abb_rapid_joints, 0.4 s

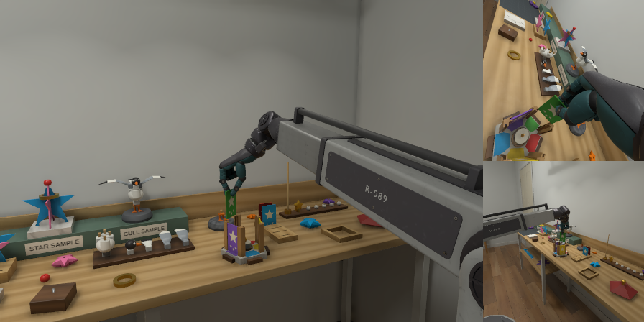R joints 15 101 175 34 -77 -55, 758 -74 985, 5 5 -100, 77 63 7, 0, tips 16 41 121, 23 57 122, 8 52 123, -8 29 64, -17 31 56. Torso joints 554. Base. Camera -6 426 1216, 81 -57 -15, -58 -81 -2
MoveAbsJ [15.0,100.7,174.8,33.6,-76.5,-55.0], vmax, fine, tool0;
g_MoveTo 0.0;
Set_thumb [16.4,41.2,121.4];
Set_index [23.1,57.2,121.5];
Set_middle [7.8,52.3,122.7];
Set_ring [-8.1,28.6,64.2];
Set_little [-16.9,31.3,56.2];
Set_torso [554.5];
Set_base [0.0,0.0,0.0];

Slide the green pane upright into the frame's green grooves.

MoveAbsJ [15.3,99.7,174.2,34.7,-76.1,-56.6], vmax, fine, tool0;
g_MoveTo 0.4;
Set_thumb [13.4,53.2,116.4];
Set_index [22.7,54.1,120.7];
Set_middle [5.7,42.9,117.9];
Set_ring [-8.5,28.8,62.5];
Set_little [-15.8,31.3,56.5];
Set_base [-0.2,0.2,0.0];
